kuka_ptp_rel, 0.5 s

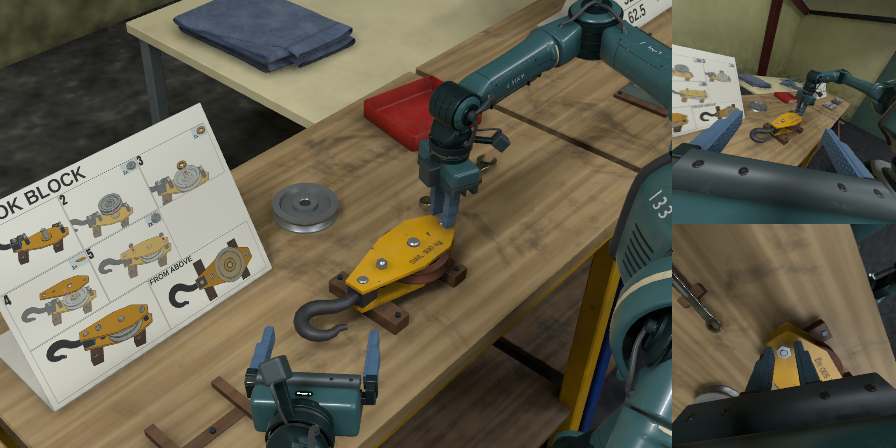R joints 94 43 -100 107 -90 82 -167, 442 -171 88, 1 0 -100, -76 64 0, 28. L joints 15 47 18 95 -53 86 -54, 438 319 261, 28 -96 -7, -95 -29 7, 110. Torso joints 410. Base. Camera 140 946 996, 31 -71 -63, -91 -40 0

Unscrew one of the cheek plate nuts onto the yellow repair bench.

R: PTP_REL {A1 1.92, A2 -0.47, A3 -1.93, A4 -0.05, A5 1.02, A6 -0.60, A7 24.07}
R: GRIP(27.8)
L: PTP_REL {A1 0.31, A2 0.19, A3 -0.06, A4 0.09, A5 0.10, A6 -0.08, A7 0.38}
SET_torso({t1 -2.8})
